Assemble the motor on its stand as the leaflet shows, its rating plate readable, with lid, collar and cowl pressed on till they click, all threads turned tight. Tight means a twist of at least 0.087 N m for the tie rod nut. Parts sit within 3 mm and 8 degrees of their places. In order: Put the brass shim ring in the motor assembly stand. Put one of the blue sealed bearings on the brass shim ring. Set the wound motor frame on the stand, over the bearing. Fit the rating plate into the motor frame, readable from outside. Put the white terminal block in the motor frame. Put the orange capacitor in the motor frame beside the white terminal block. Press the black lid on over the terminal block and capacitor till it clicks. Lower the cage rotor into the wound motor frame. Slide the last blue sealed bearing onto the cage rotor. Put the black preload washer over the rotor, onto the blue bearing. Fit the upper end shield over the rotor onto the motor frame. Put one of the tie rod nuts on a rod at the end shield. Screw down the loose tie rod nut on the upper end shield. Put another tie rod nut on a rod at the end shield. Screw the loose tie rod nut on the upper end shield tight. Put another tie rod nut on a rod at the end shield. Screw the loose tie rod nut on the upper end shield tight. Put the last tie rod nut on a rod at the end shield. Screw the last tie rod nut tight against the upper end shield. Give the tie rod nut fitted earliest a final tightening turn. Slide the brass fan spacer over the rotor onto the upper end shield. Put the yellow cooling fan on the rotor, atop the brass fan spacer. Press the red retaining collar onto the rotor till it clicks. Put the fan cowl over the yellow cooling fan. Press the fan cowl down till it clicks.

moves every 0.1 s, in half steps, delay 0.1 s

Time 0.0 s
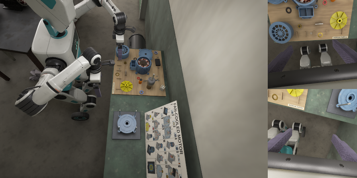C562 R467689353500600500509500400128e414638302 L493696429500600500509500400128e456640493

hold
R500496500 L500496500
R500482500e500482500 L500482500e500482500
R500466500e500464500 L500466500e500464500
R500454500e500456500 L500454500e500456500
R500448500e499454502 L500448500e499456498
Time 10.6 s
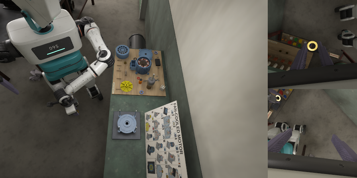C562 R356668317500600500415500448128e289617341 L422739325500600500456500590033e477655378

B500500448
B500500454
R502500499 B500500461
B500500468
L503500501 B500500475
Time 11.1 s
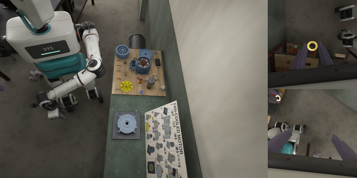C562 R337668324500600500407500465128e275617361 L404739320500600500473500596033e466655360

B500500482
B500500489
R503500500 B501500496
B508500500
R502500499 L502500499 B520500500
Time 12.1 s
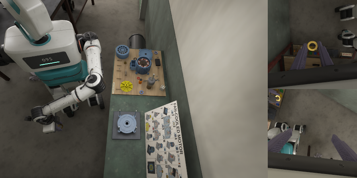C562 R339668305500600500405500469128e277616349 L406739298500600500478500598033e468654337

B563500500
B561500500
B557500499
B550500499
B542500500
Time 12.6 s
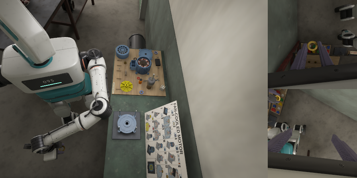C562 R349668273500600500405500469128e288616317 L416739265500600500478500598033e479655305

B532500500
B520500500
B508500500
B501500505
B499500515
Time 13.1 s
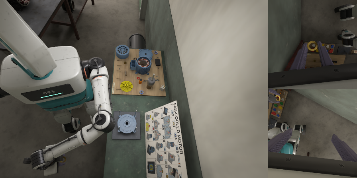C562 R353668261500600500405500469128e292616302 L420739253500600500478500598033e484655290

B500500528
B500500539
L503500501500498500500 B500500549
R503500501 B500500558
L503500501 B501500565
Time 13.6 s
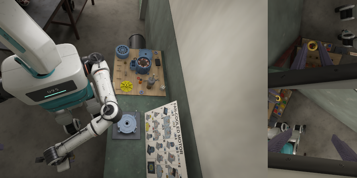C562 R367668255500600500410500456128e300616290 L435739257500600500464500593033e491654300

R502500499 B501500570
B500500574
B500500575
B500500574
B500500572
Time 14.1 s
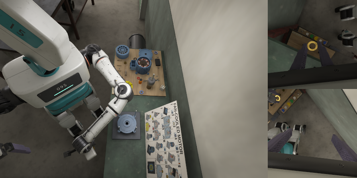C562 R398668249500600500426500433128e323616264 L462739270500600500439500579033e504654326

B500500568
B500500562
B500500554
B500500544
B500500533
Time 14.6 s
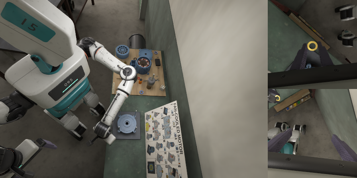C562 R425668251500600500444500417128e349616246 L482739286500600500422500563033e509654352

R498500500 L498500498 B500500522
B500500511
R498500498
hold
hold
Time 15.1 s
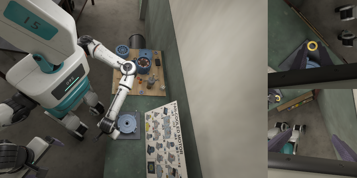C562 R431668252500600500449500414128e358616242 L486739290500600500419500558033e509655360

hold
L501498508500498500500
L501496520500496500500
L505490540500492500500
L514486559500486500500
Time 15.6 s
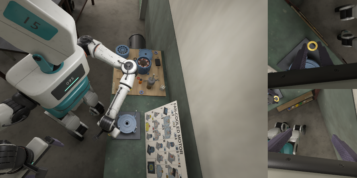C562 R430668252500600500449500414128e358616242 L486738292500600500418500557033e510654361

L529486572500480502500
L547486574502474502500e533482575
L568484555502472500500e523482564
L580488532502474500500e516490551
L579492512502478500500
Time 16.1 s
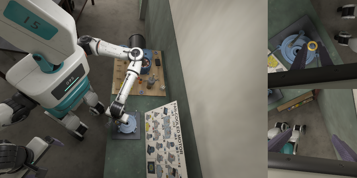C562 R431668252500600500449500414128e358616242 L499734310500600499407500537033e519650379

L570494497502482500500
L547496493500488500500
L527498494
L512500497500498498500
hold
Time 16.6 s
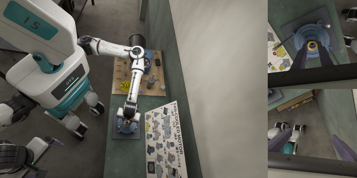C562 R431668252500600500449500414128e358616242 L513733310500600500403500525033e520650383

hold
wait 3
L500500498
hold
hold
hold
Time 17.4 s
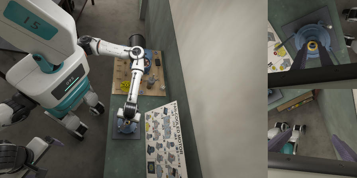C562 R431668252500600500449500414128e358616242 L513733310500600500403500525033e520650383

hold
L500506500
L500514502
L500524502498500500500
L498528500
L498522500
L500512500
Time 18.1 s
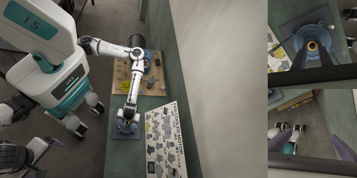C562 R431668252500600500449500414128e358616242 L512738310500600499403500525033e520653383

hold
L500502500
hold
hold
L500502500500500500510
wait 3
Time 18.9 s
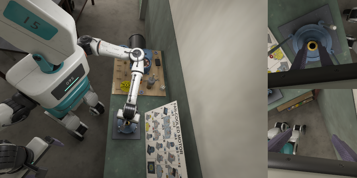C562 R430668252500600500449500414128e358616242 L512739310500600499403500525033e520654383

hold
hold
L500496500
L500486500
L502466502500502500500
L504444506500504500500e499466512
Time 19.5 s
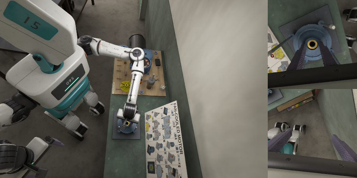C562 R431668252500600500449500414128e358616242 L512737310500600499403500525043e520653383

L507424515500506500500e499456518
L510412525500510500500e500456530
L512410531500514500503e499458538
L515416537500518500500e499462542
L519430545502522500506
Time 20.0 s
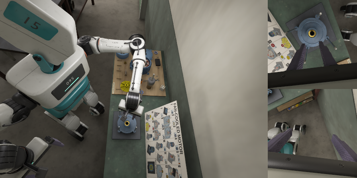C562 R431668252500600500449500414128e358616242 L515715316500600499406501534043e520642390

L524452556502526500500
L527480566500530500500
L531506572500532500500
L533530575502534500500
L533546575502534500500e499524570
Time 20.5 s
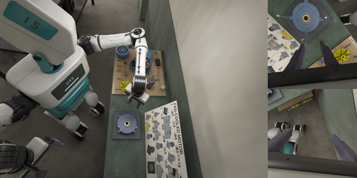C562 R431668252500600500449500414128e358616242 L522708333500600499419501559049e521640407

L533556575502534500500
L533560575502534500500
L533562577500534500500
L531562574500534500500
L531562574500534500500
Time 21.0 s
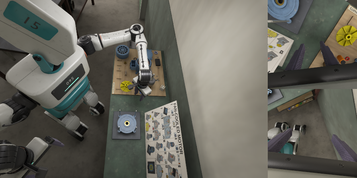C562 R431668252500600500449500414128e358616242 L531724355500600499443500582049e520649427

L531562574500536498500e480524553
L529556568502532498500e481518545
L526548558500526500500e481516539
L519536543500520500500
L512522527500514498500
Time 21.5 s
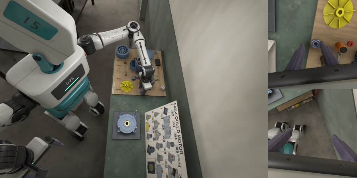C562 R431668252500600500449500414128e358616242 L539739373500600499469500595049e514656441

L507510513
L502504504
L500500500
hold
hold
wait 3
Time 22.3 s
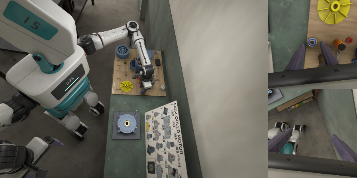C562 R431668252500600500449500414128e358616242 L540741375501600500473501596049e513657444

L500500498
hold
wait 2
L500508500
L500520500
L498532500
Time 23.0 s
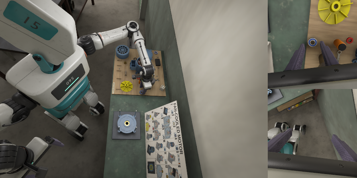C562 R430668252500600500449500414128e358616242 L540742375501600500473501596049e513658444

L500536500
L500530502
L500520502
L500510500
hold
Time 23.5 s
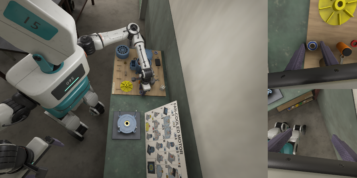C562 R431668252500600500449500414128e358616242 L540750375500600500473501596049e514660443

hold
L500500500500502500477
hold
hold
hold
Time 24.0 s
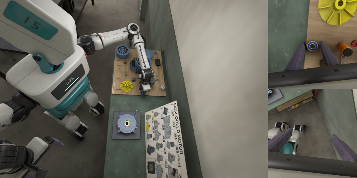C562 R431668252500600500449500414128e358616242 L540750375500600500474501597049e514660442

hold
hold
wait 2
L500488500502500500504
L496474498
L483462487500502500500
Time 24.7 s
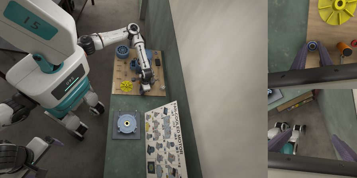C562 R431668252500600500449500414128e358616242 L540749375500600500474500597033e514660442

L468458478500506502500
L451462460500512502500e509482481
L434470443500518500500e516480467
L427478429500520500500
L430484419500522502500
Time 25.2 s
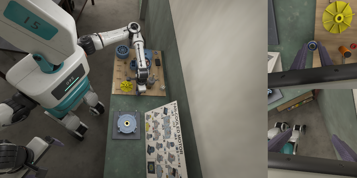C562 R431668252500600500449500414128e358616242 L529739366501600500483500598033e516656439

L438486411500522502500
L447486404500522500500
L459484399498524500500e519490399
L471484396498524502500e511486399
L486486393498522500500
